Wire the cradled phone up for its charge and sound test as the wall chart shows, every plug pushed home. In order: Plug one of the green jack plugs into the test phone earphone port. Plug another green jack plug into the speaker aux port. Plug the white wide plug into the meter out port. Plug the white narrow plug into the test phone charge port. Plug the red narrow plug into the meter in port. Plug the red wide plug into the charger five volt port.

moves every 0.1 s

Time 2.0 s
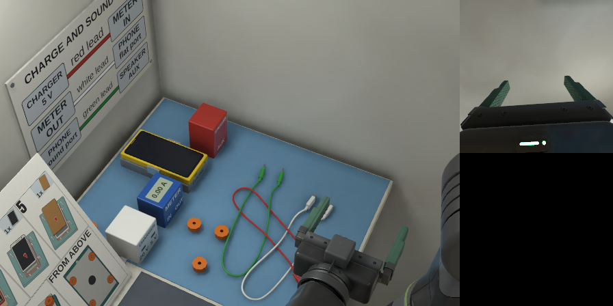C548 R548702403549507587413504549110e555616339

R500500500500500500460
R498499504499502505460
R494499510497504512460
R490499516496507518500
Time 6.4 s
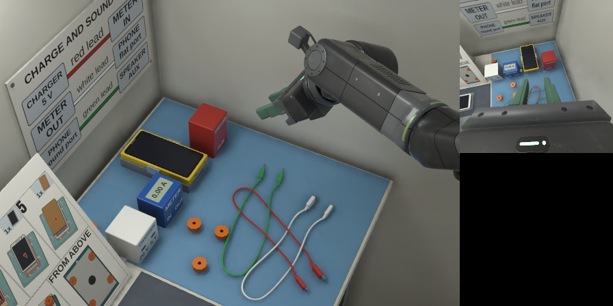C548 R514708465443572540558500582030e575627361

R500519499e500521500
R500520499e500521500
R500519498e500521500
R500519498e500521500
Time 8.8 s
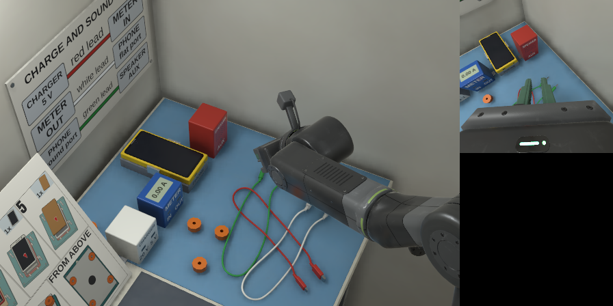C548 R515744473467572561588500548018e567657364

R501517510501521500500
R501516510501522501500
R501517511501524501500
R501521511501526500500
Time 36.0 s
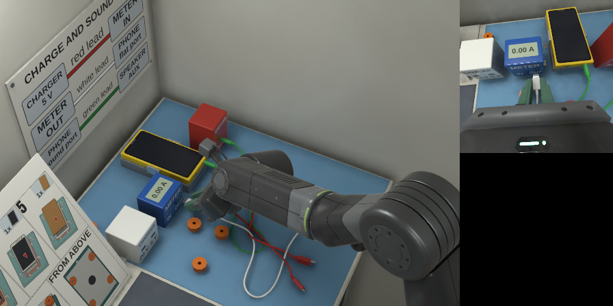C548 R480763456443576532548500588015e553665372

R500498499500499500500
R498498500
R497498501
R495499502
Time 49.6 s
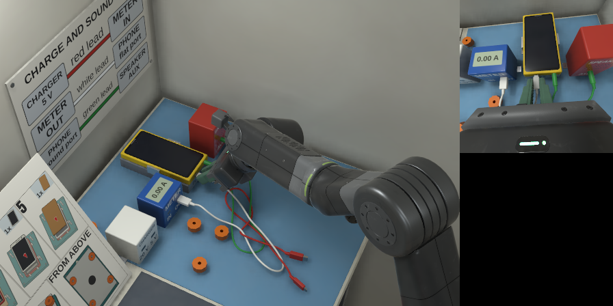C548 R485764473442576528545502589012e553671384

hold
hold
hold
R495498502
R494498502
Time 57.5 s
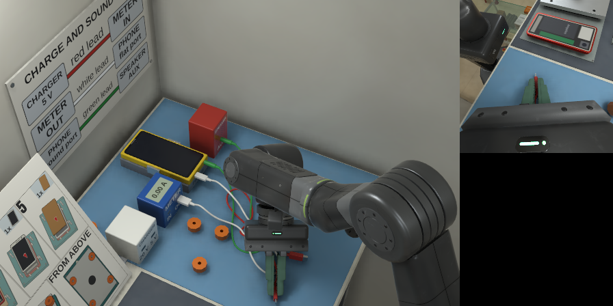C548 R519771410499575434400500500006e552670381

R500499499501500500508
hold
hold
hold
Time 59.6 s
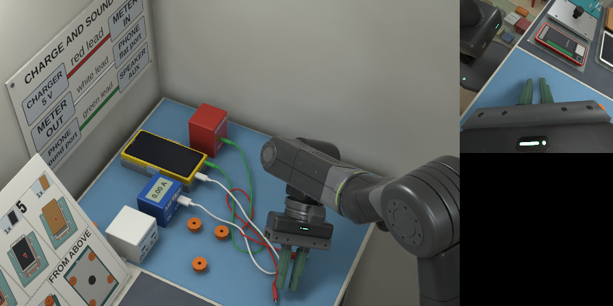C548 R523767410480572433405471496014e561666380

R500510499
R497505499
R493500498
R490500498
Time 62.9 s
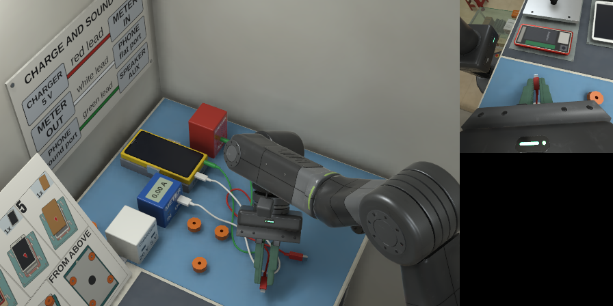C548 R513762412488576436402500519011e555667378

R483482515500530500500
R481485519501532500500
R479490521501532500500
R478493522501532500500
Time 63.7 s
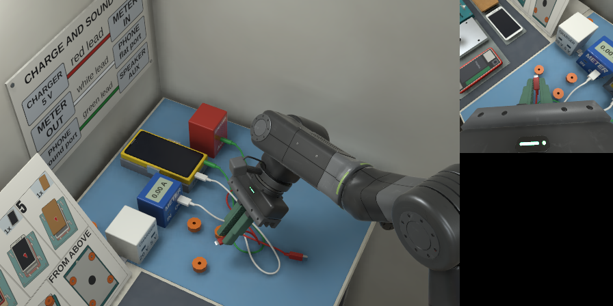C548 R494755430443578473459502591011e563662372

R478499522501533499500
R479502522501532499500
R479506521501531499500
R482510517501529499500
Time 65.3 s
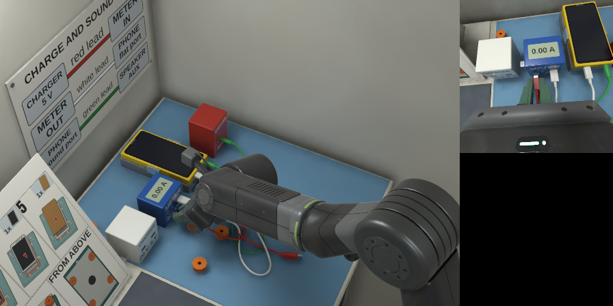C548 R474763448446579527547502588011e551665369

R495499501
R495499501
R496498502
R494498503
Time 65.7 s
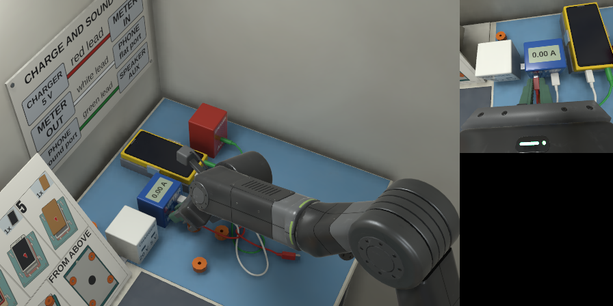C548 R472763449446580527547502588011e549666370

R492498504501500501500
R492498503
hold
hold
R495498502
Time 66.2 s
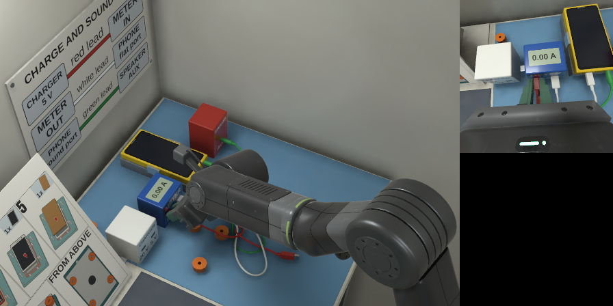C548 R471763450447580527547502588011e548666370

R494498503
hold
hold
hold
R498498500
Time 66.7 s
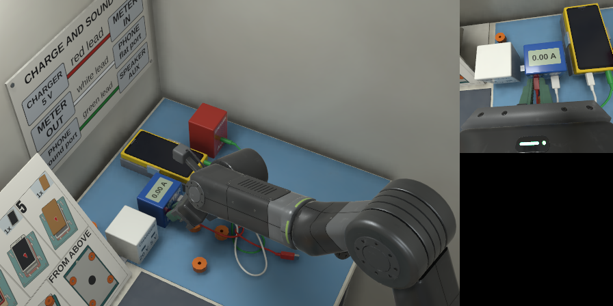C548 R471763450447581527547502588011e548666370

R502498499
R502498498
R502498498
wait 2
R502498498500500500510
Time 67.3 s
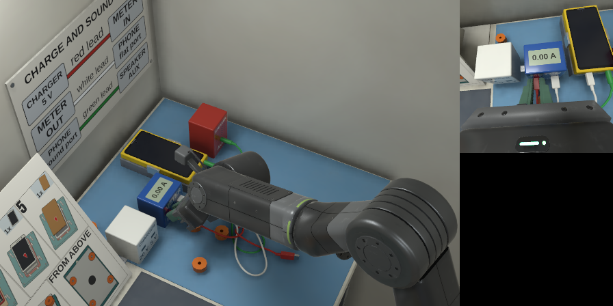C548 R471763450446579528547502588011e549666370

R502498498500500500506
hold
hold
hold
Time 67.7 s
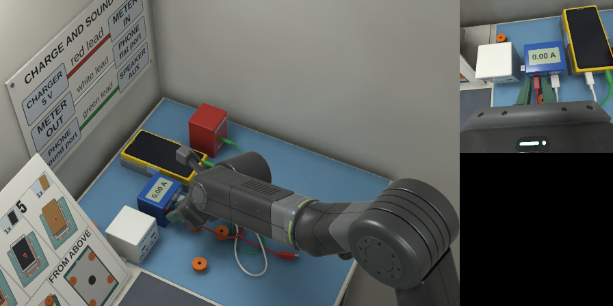C548 R472763450446579528547502588017e549666370

hold
hold
hold
R508488496500503500500
R516479493501507500500
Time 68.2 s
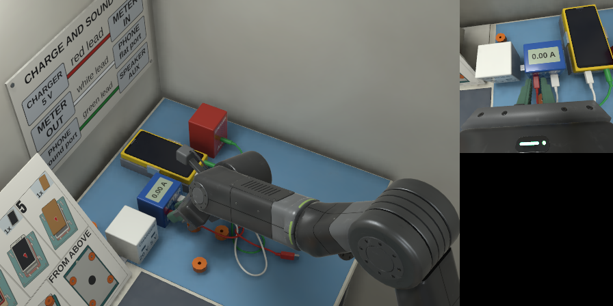C548 R473762449446579528549502587017e550665368

R518482493502514499500
R517493495502520498500
R515498496502524498500
R516498496502525498500
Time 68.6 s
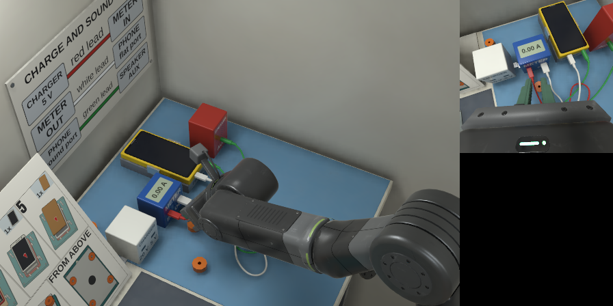C548 R480757447458580543570498571017e554661361

R518498496502527498500
R520498496502530498500
R522498496503532498500
R523498496502533497500
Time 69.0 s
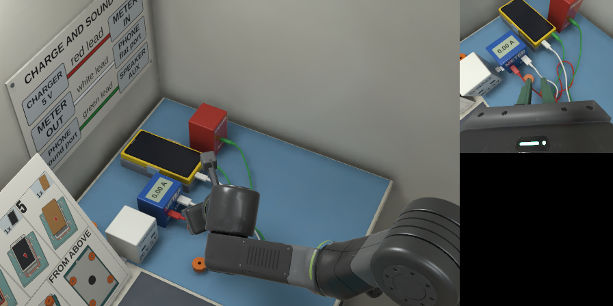C548 R489757445484579559593494535017e553660358

R524499496501534496500
R523499495501535496500
R523499495500535496500
R524500494499535497500
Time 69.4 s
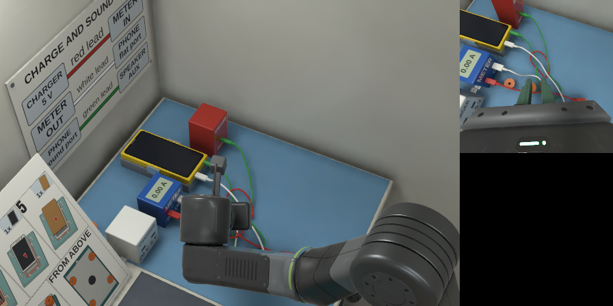C548 R499756444519578559598488485017e547663358

R525500494499534497500
R524500494499534496500
R524501494498535496500
R524502493497535497500
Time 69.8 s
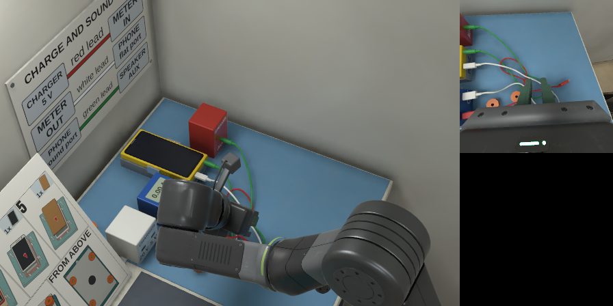C548 R509757441549577540577483439017e540668364

R524502493496534498500
R523502493496534498500
R522504493496535498500
R521506493496534498500
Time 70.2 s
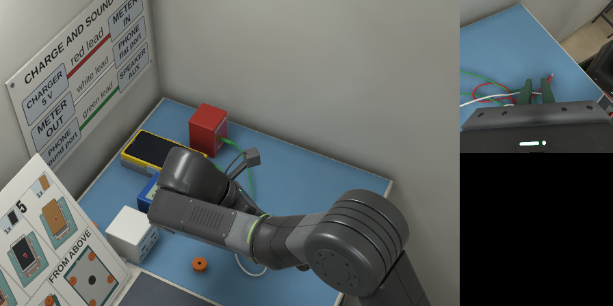C548 R518758438564577506536477410017e537674373

R520508493496532499500
R516509494497528500500
R512509495497523500500
R509508495498519500500
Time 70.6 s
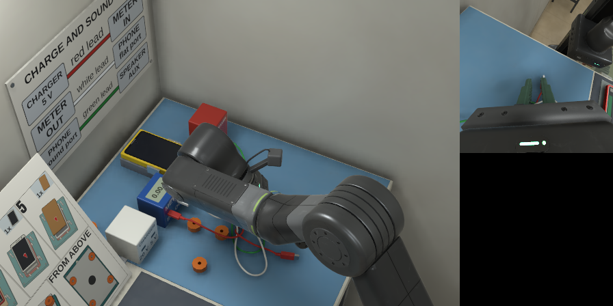C548 R525762436560576475496472404017e538678382

R507506496499515500500
R504502498499508500500
hold
hold
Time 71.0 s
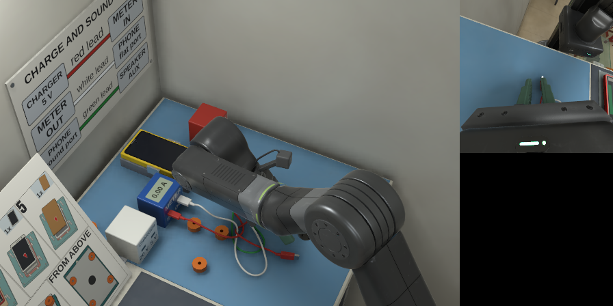C548 R527764436557575466483471406017e539680385

R500505498
R501510497
R501512497
R500510498
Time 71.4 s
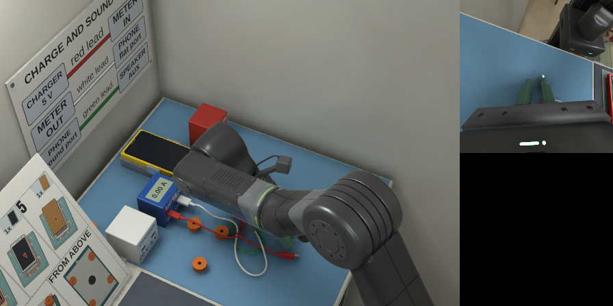C548 R527767435557575466483471406017e538681386

R499504495
R499499491
R499501488
R499503487
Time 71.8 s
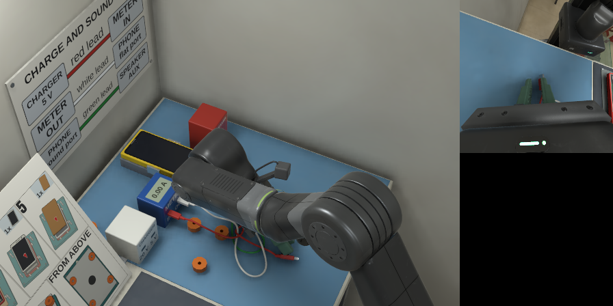C548 R526768432557575466483471406018e538680384

R499504488
R499503490
R499500491
R499499492502500500500
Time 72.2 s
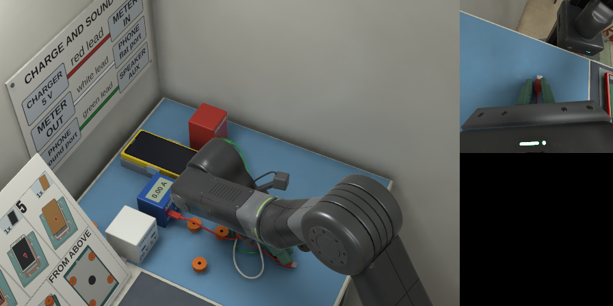C548 R526770428557575466483471406017e538679382

R499501494508500499500
R500502496515500498500
R500502497519500497500
R500502498519500497500
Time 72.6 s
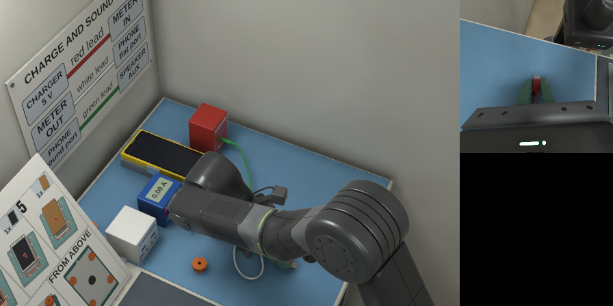C548 R525771427559578481482490402018e538675376

R500501499512500498500
R501500499
hold
hold
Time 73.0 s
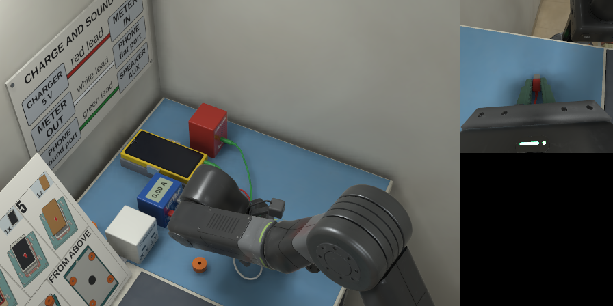C548 R525771426561579489482500402017e538673374

hold
R501499499500500500491
R501499499500500500491
R500499499500500500491
hold
R501499499500500500492
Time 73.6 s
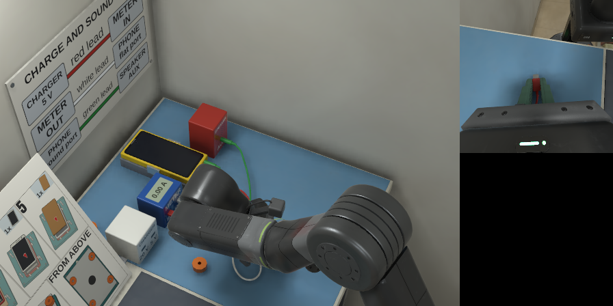C548 R525771426561579489482500402015e538673374

R501499499500500500493
R501500499500500500493
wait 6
R500489499500494500500
R500479500500488500500
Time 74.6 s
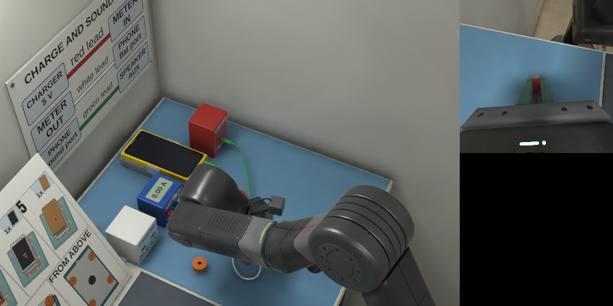C548 R525768427561579492488500401015e539673373

R498476500501482501500
R496478501500476501500
R494476501500471500500
R491474501501468500500
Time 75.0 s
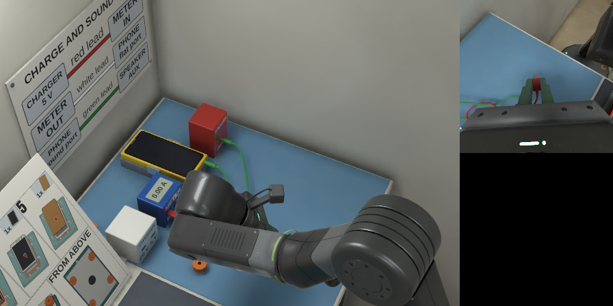C548 R523758427559579516526500403015e544666364

R489475502501467500500
R486477502500466500500
R482480502500466500500
R478482502500467501500
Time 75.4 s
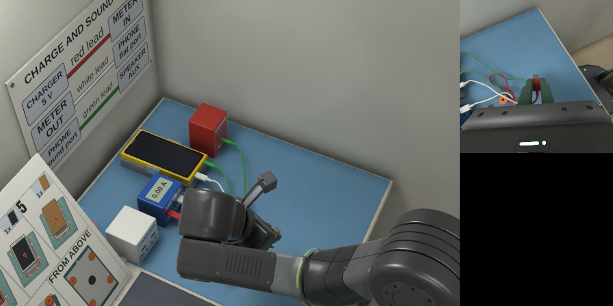C548 R516749429544579543570500428015e551660354

R476486502500467501500
R474489502500466500500
R473492501500466500500
R472495501499467500500
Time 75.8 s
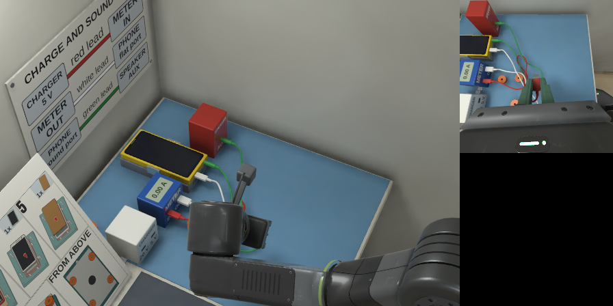C548 R504745430518579558596499471015e558656348

R472497502499467501500
R471499502500466501500
R472502501500466500500
R473505501500466500500
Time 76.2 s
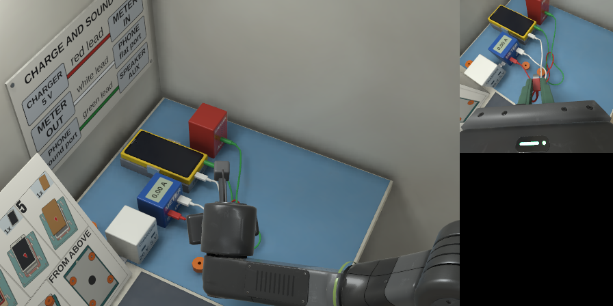C548 R491745430488580559598499522015e562655347

R474509502500467501500
R476512502499467500500
R479516502499468500500
R482516501500470500500
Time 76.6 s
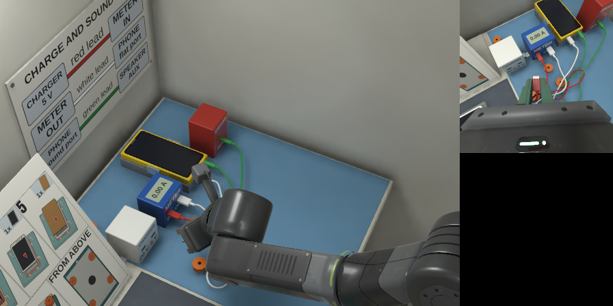C548 R481751432462580546576499565015e560656350

R486515501500473500500
R489514501500477500500
R489514501500482500500
R487516501500486499500
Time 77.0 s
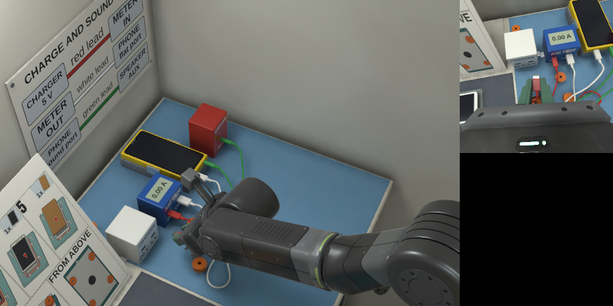C548 R475758432449580532552499585015e557658356

R482516504500491499500
R479514507
R485509505
hold
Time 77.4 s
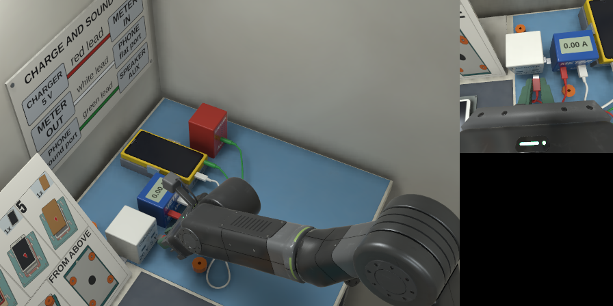C548 R468763435448581529548499588015e549662361

hold
hold
hold
R499499500
R497499501501501500500
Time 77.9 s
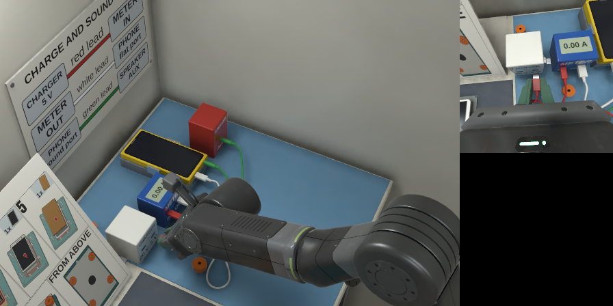C548 R468763435448581529548499588015e549663361

R496499502
R495499502
R495499502
R494499503
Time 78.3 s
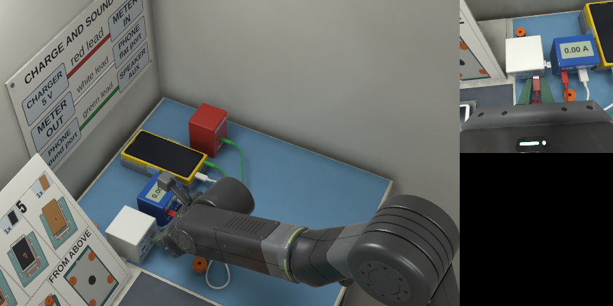C548 R466763436449581530548498587015e547664362

R493498504
R491498504
R492498504501500501500
hold
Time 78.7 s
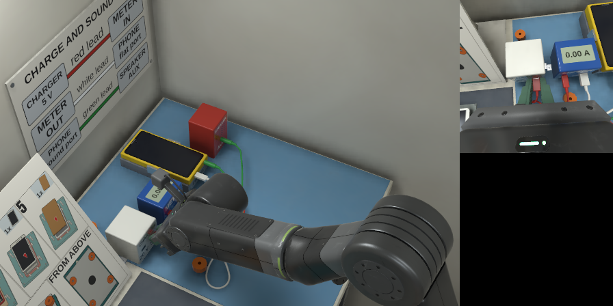C548 R464763437450582529548498588015e546665363

hold
R495498502
R494498503
hold
hold
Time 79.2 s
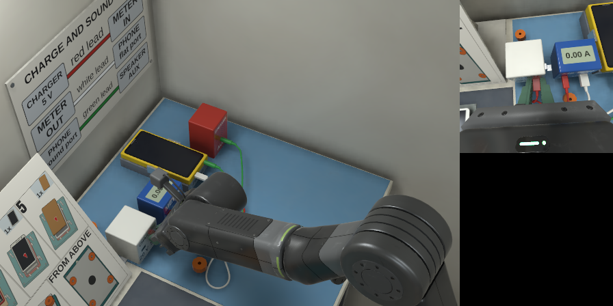C548 R464763437450582529548498588015e545665363

R498498501
R502498499
R503498498
hold
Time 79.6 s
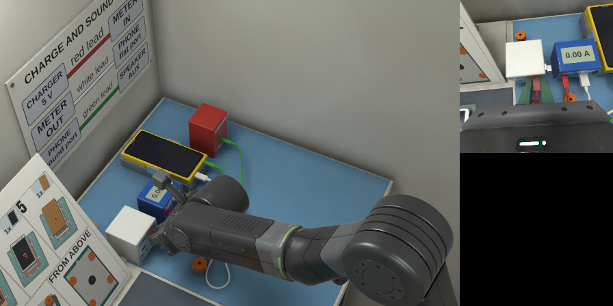C548 R464764437449580530548498588015e546664362

hold
R502498498500500500510
hold
hold
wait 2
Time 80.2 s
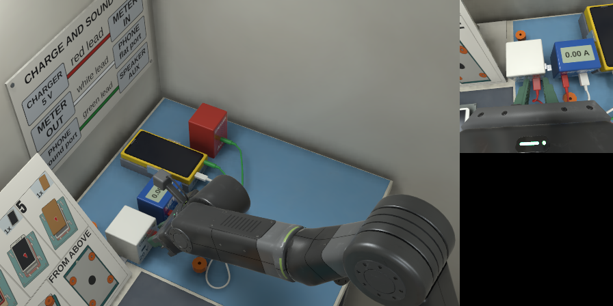C548 R464763437449580530548498588025e547664362

hold
hold
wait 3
R507491499
R518475498
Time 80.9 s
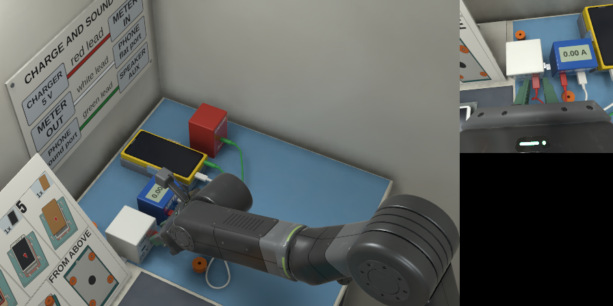C548 R466761437449581530548498588025e548663362

R529463500
R534460503
R534461506
R534461507
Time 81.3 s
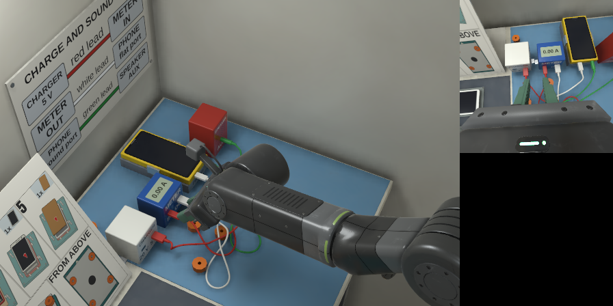C548 R481744439449580530548498588025e561657356

R527470506
R514486503
R503497500
hold
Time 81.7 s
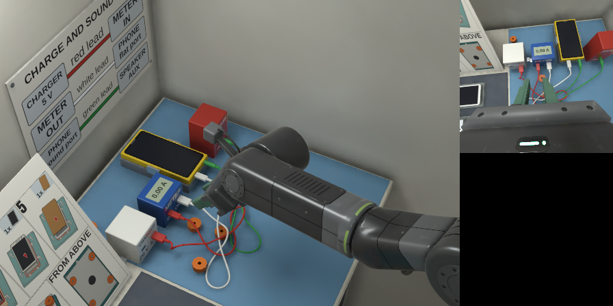C548 R486738440449580530548498588025e567655353

hold
hold
hold
hold
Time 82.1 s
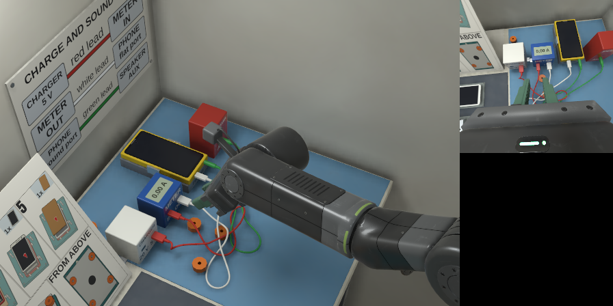C548 R486738440449581530548498588025e567655353

hold
hold
hold
hold
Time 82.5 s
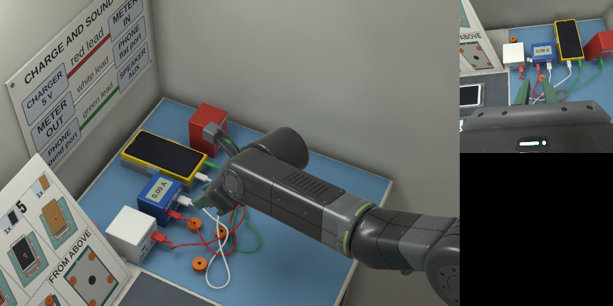C548 R486738440449581530548498588025e567655353

done
